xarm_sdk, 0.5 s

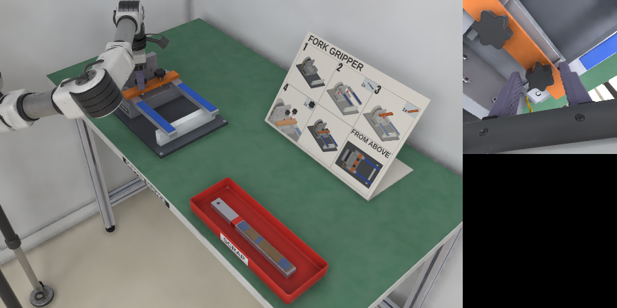R 662 115 101, 0 0 -100, -17 -99 0, 50. Base. Camera 438 -1140 949, 28 68 -68, 92 -38 0
arm.set_servo_cartesian([662.1, 115.2, 100.6, 179.9, 0.0, -9.8])
arm.set_gripper_position(384)
base.move(0.0, 0.0, 0.0)

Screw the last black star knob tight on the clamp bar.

arm.set_servo_cartesian([645.2, 106.2, 155.7, 181.1, -6.5, 1.4])
arm.set_gripper_position(672)
base.move(0.0, -0.1, 0.0)
